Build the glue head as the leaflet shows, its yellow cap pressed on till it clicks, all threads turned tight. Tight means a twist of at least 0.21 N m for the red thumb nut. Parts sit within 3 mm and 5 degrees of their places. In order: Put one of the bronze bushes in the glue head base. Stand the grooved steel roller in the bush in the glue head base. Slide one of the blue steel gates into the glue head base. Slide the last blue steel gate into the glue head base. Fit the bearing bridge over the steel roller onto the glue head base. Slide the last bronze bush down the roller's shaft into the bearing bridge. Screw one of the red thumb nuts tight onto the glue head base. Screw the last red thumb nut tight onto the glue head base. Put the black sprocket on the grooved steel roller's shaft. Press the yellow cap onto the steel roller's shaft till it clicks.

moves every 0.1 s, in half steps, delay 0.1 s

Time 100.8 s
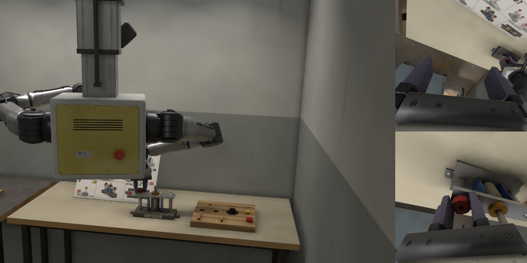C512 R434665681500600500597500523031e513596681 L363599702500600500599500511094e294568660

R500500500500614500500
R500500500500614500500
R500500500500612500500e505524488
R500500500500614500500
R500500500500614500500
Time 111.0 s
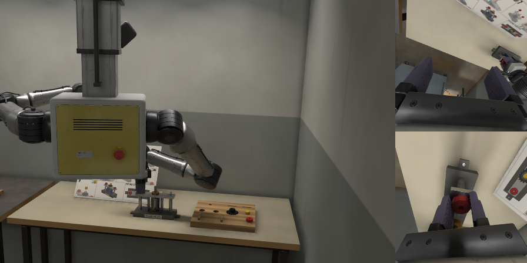C512 R434665681500600500478500598031e511636657 L363599701500600500599500511094e294568660

hold
R500500500500500500510
R500500500500500500507
hold
hold
R500500500500492500500
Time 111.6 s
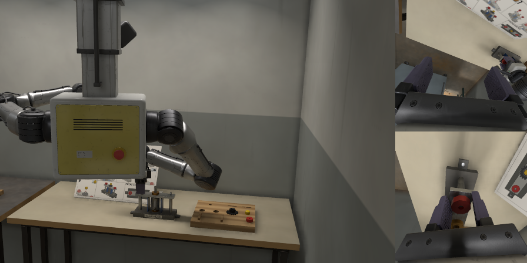C512 R434665681500600500481500598038e511636657 L363599701500600500599500511094e294568660

R500500500500454500500
R500500500500414500500e514466527
R500500500500392500500
R501500502500386500500
R500500500498386501500
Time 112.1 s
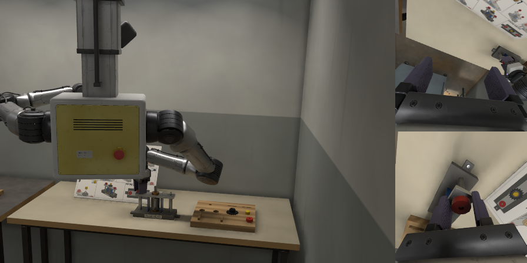C512 R434665681500600500436500577038e513631661 L363599702500600500599500511094e294568660

R500498500498386501500
R500498500500386500500e507460528
R500500500500386500500
R500500500500386500500
R500500500500386500500
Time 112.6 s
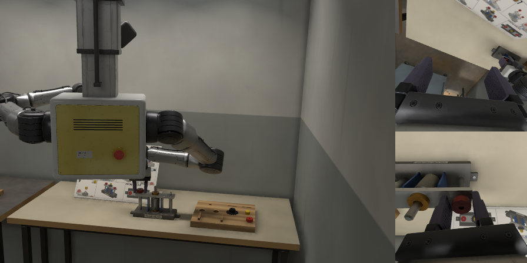C512 R434665681500600500401500487038e515621668 L363599702500600500599500511094e294568660

R500500500500386500500
R500500500500386500500
R500500500500388500500e499464521
R500498500500388500500
R501498502500386500500
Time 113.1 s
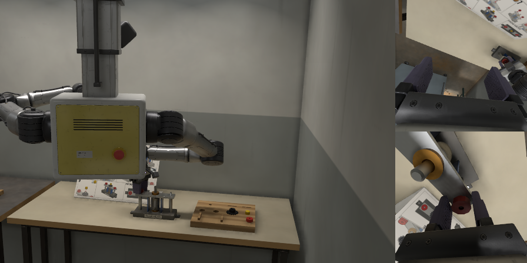C512 R434666681500600500458500409038e515613673 L363599701500600500599500511094e294568660

R500500500500386500500
R500500500500386500500
R500500500500386500500
R500500500500386500500
R498500501500386500500e494464519
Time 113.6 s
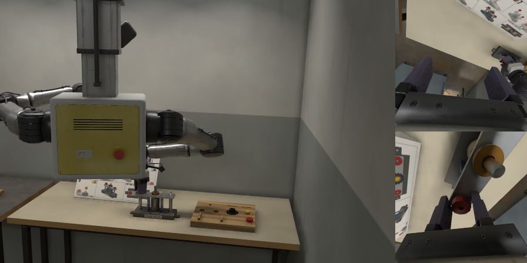C512 R435665681500600500555500416038e515606677 L363599701500600500599500511094e294568660

R498498501500386500500
R500498500500386500500
R499500498500386500500
R499500498500386500500
R500500500500386500500
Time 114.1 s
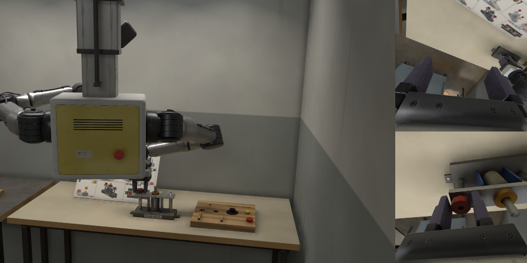C512 R434665681500600501600500502038e513597681 L363599701500600500599500511094e294568660

R501500502500386500500
R500500500500386500500
R500500500500394500500
R500498500500432500500
R500500500500474500500
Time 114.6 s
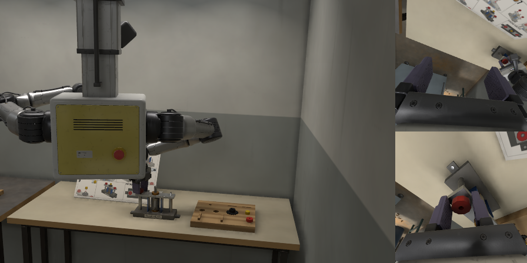C512 R434666681500600500553500585038e511591684 L363599702500600500599500511094e294568660

hold
hold
R500500500500500500482
hold
hold
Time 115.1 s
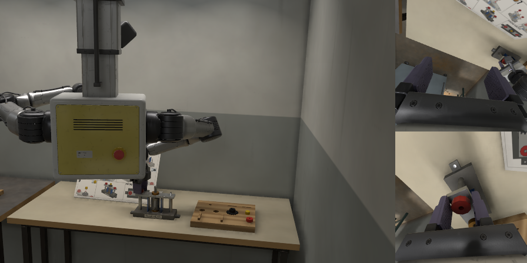C512 R434665681500600500542500591038e511590684 L363599702500600500599500511094e294568660

hold
hold
hold
R500500500500508500500
R500500500500544500500
R500500500500586500500e508516494
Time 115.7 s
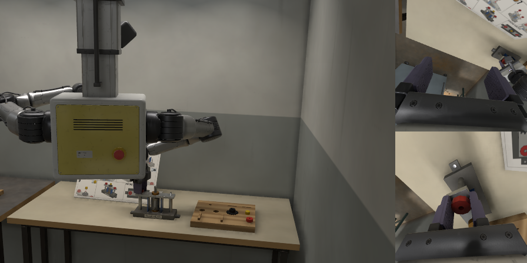C512 R434666681500600500542500591031e511590684 L363599702500600500599500511094e294568660

R500500500500608500500
R500500500500612500500
R500500500500614500500
R500500500500614500500
R500500500500614500500
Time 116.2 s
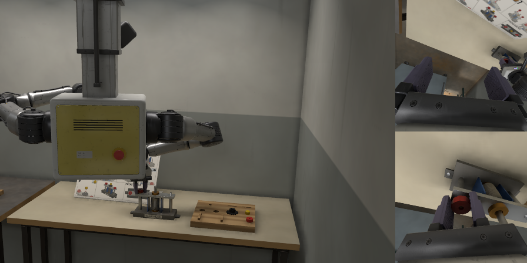C512 R434666681500600501597500524031e513596681 L363599702500600500599500511094e294568660

R500500500500614500500
R500500500500614500500
R500500500500614500500e505524488
R500500500500614500500
R500500500500614500500
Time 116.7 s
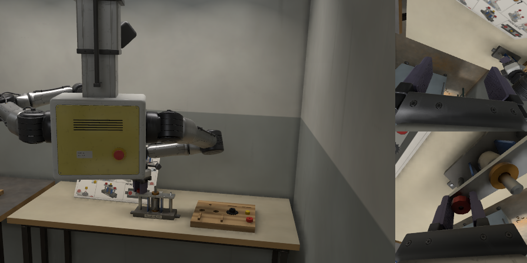C512 R434666681500600500572500430031e514604678 L363599701500600500599500511094e294568660

R500500500500614500500
R500500500500614500500
R500500500500614500500
R500500500500614500500
R500500500500612500500e501526484
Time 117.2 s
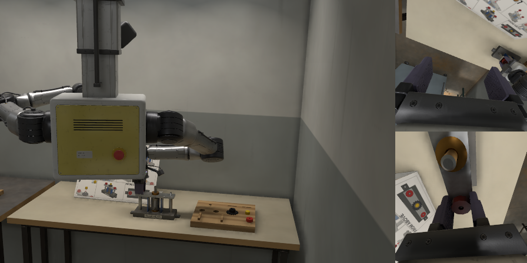C512 R434666681501600500479500402031e515612674 L363599701500600500599500511094e294568660

R500500500500614500500
R500500500500614500500
R500500500500606500500
R500500500500572500500
hold
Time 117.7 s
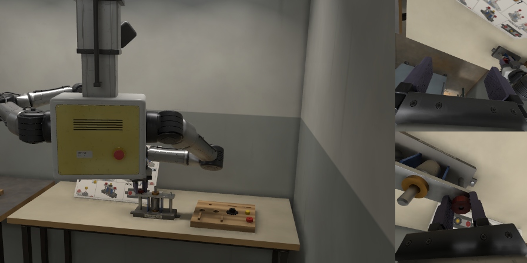C512 R434666681500600500407500463030e515620669 L363599701500600500599500511094e294568660

hold
hold
R500500500500502500510
R500500500500502500508
hold
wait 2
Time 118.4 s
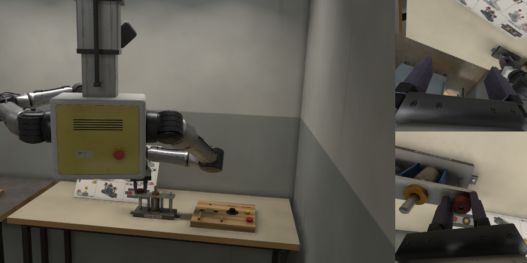C512 R434666681500600500403500475037e515621668 L363599701500600500599500511094e294568660

hold
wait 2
R500480500
R504458500500498500500
R521430496500492500500e522462512
R541420493500484500507e541448506
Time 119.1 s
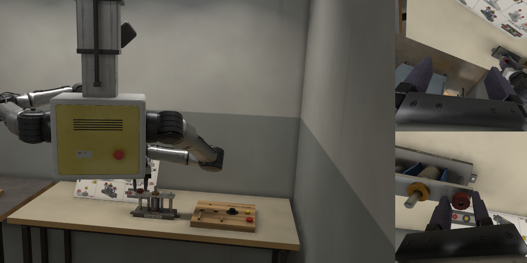C512 R435662681500600500403500475038e515619669 L363599701500600500599500511094e294568660

R567438486500474500500
R582470481500466500500
R591500476500462500500
R591514476500462500500
R592522478500462500500
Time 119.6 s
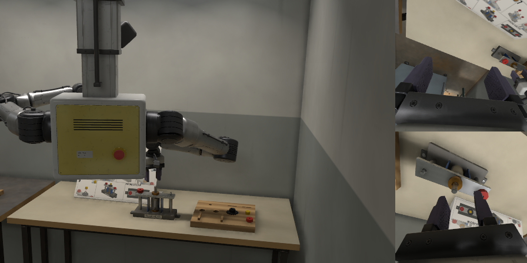C512 R451650677500600500412500453045e532608663 L363599701500600500599500511094e294568659

R592522478499462498500
R592522478499460498500
R592522478500460500500
R592522478500462500500
R594522477500462500500
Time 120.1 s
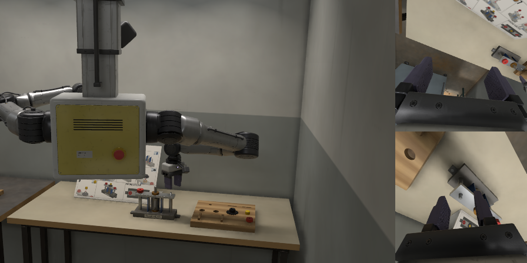C512 R472655672500600500431500428045e551597644 L363599702500600500599500511094e294568659

R592522478500462500500
R593522480500462500500
R592522478500462500500
R592522478500460500500
R592522478500460500500
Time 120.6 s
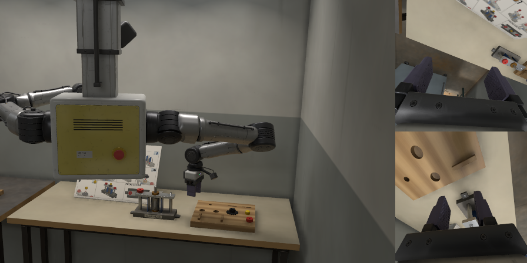C512 R499661665500600500462500408045e561583624 L363599702500600500599500511094e294568659

R590522479500462500500
R592522478502462499500
R592522478502462499500
R592522478499460498500
R592522478500460500500
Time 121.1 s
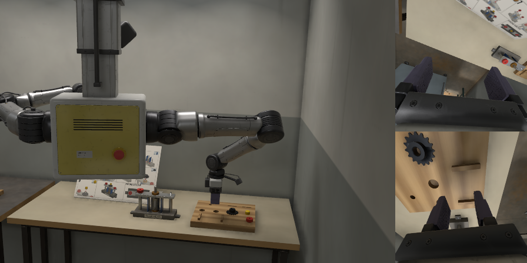C512 R522667659500600500495500400045e564570611 L363599701500600500599500511094e294568660

R592520478500462500500e501476470
R592520478500462500500
R590522479500462500500
R588522480500462500500
R574518483501468497500
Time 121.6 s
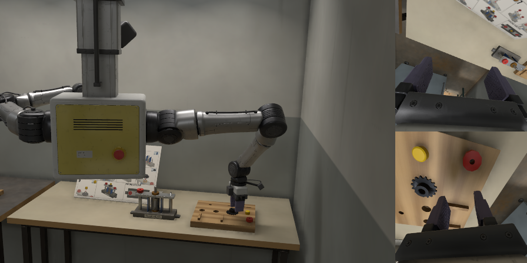C512 R546673654500600500529500404045e565564604 L363599701500600500599500511094e294568659

R554512486501476497500
R528506493500488500500
hold
hold
hold
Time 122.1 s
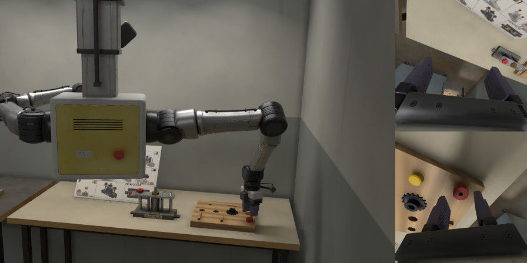C512 R558675651500600500546500411045e564562604 L363599701500600500599500511094e294568659

hold
R500506500500510500500
R500512500500522500500
R500516500500532500500
R500516500500534500500
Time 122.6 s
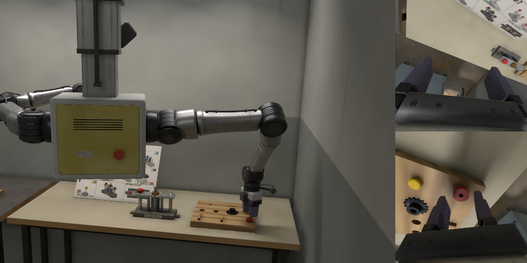C512 R558677651500600500536500407045e564563604 L363599701500600500599500511094e294568660

R500522500500530500500
R500526500500524500500
R500528500500514500500
R500524500
R500516500
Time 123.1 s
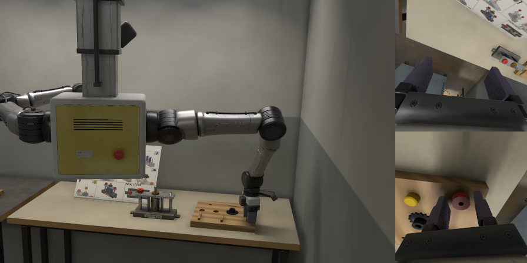C512 R558683651500600500516500401045e565567607 L363599701500600500599500511094e294568660

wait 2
R500500500500500500460
R500500500500500500460
R500500500500500500460
hold
R500500500500500500460
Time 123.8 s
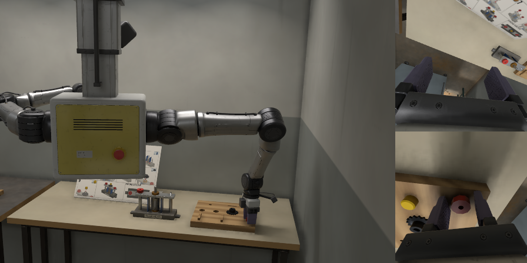C512 R558684651500600500516500401042e565569608 L363599701500600500599500511094e294568660

R500500500500500500467
hold
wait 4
R491484505500496500500
R477470507500490500500
R454466515500478500500
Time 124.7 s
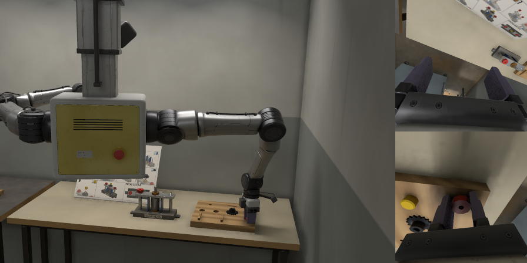C512 R557683651500600500517500402031e565568608 L363599701500600500599500511094e294568660

R431470519500468500500
R417474522500462500500
R415476523500460500500
R415478523500460500500
R418478524500462500500
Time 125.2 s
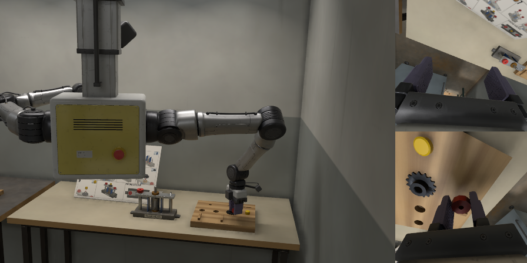C512 R540676656500600500543500410031e565567608 L363599701500600500599500511094e294568660

R418478524500462500500
R418476524500462500500
R415476523498462501500
R417478522498462501500
R417478522500462500500
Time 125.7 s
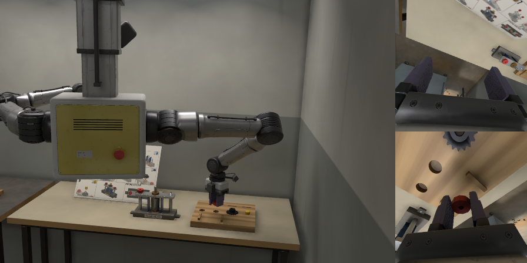C512 R519670662501600500571500430031e564574614 L363599701500600500599500511094e294568660

R418478524501462502500
R418478524501462502500
R418478524500460500500e478544558
R417476522500462500500
R416476525500462500500
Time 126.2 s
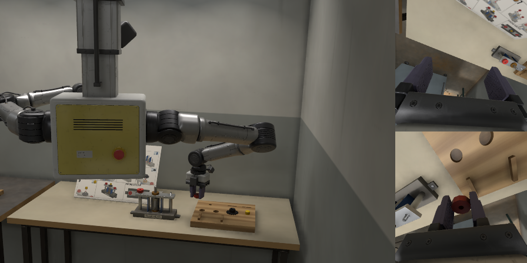C512 R500664667500600501589500455031e560586626 L363599701500600500599500511094e294568660

R417478522498462501500
R417478522500462500500
R418480524500462500500
R423484521500464500500
R451502514500476500500
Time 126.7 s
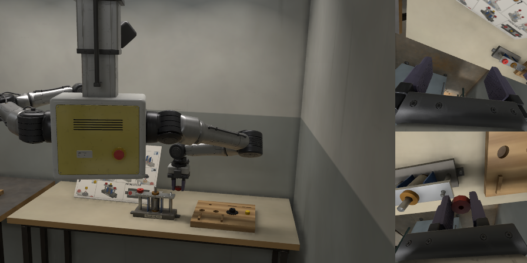C512 R479658673500600500599500488031e551597644 L363599702500600500599500511094e294568660

R479518504
R497518499
R500508500501500502500
hold
hold
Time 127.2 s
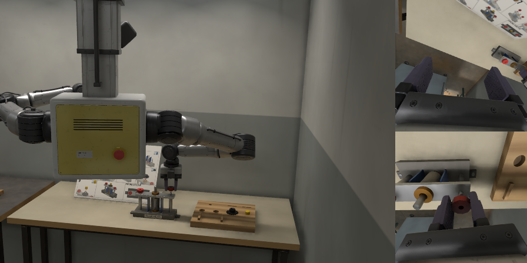C512 R470660676500600500600500502031e546601649 L363599701500600500599500511094e294568660

hold
R500506500
R500514500
R500516500
R500514500
R500514500
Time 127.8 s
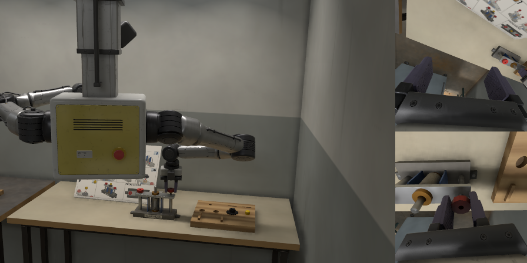C512 R470662676500600500600500502031e546602649 L363599701500600500599500511094e294568660

R500514500
hold
hold
R500504500500544500500
R500504500500588500500
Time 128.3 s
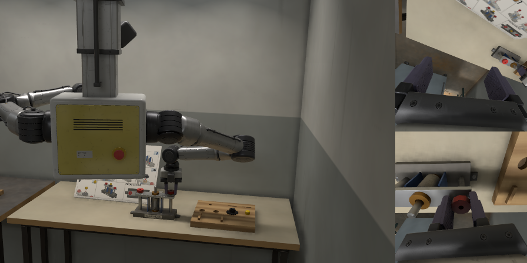C512 R470664676500600501600500502031e546603649 L363599702500600500599500511094e294568660

R500504500500612500500
R500504500500612500500
R500504500500614500500
R500504500498614501500
R500504500498614501500e499512494
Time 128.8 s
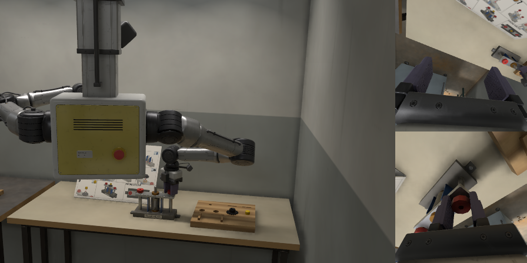C512 R470664676500600501565500424031e545606647 L363599702500600500599500511094e294568660

R500504500500614500500
R500504500500614500500
R500504500500614500500
R500504500500614500500
R500502500498614501500
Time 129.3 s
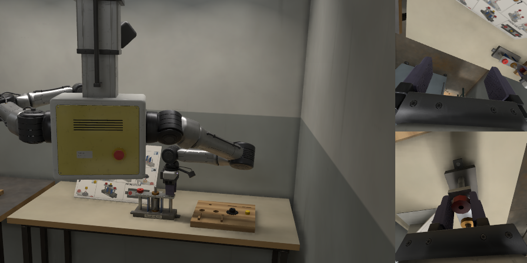C512 R470664676500600500472500404031e545610645 L363599702500600500599500511094e294568660

R500502500498614501500
R500502500500614500500
R500502500500614500500
R500502500500614500500e497514490
R500502500500614500500
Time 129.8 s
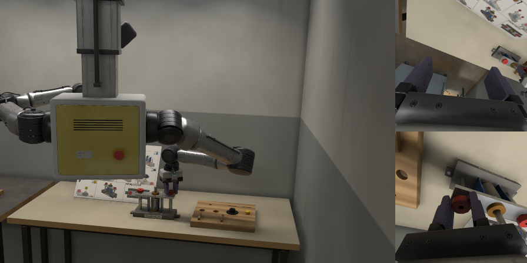C512 R470664676500600500404500471031e544615642 L363599702500600500599500511094e294568660

R500502500500614500500
R500502500500612500500
R500502500501612502500
R500502500501612502500
R500502500500612500500
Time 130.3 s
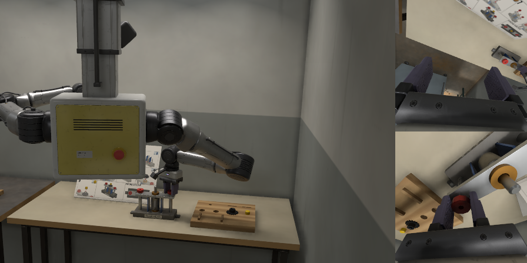C512 R470664676500600500424500565031e543620638 L363599702500600500599500511094e294568660

R500502500500612500500
R500502500500606500510
R500502500500568500507e495514489
R500502500500528500500
hold
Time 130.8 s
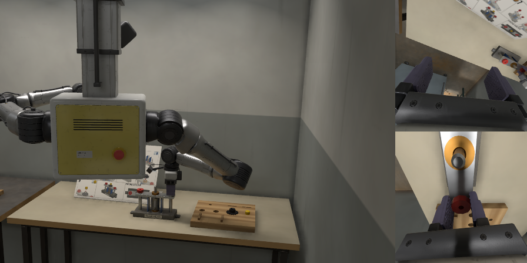C512 R470664676500600500501500600031e540627634 L363599701500600500599500511094e294568660

hold
hold
R500500500500492500500
R500500500500454500500
R500500500500414500500
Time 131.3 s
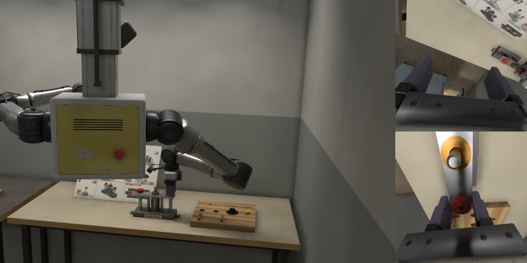C512 R470665676500600500502500600038e540626635 L363599701500600500599500511094e294568660

R501498502500392500500
R500498500500388500500
R500500500500388500500
R500500500501388502500
R502500499500388500500
